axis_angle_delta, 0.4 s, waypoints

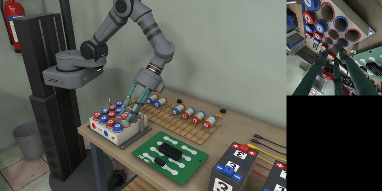R 487 -214 89, -32 -55 -77, 38 67 -64, 38. Base. Camera 816 -867 563, -33 82 -46, 93 37 0

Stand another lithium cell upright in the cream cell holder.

position: 0.0 0.2 -1.3; rotation: 0.87 -0.49 0.01 25.6; gripper: 2.8
base: 0.0 0.0 0.0
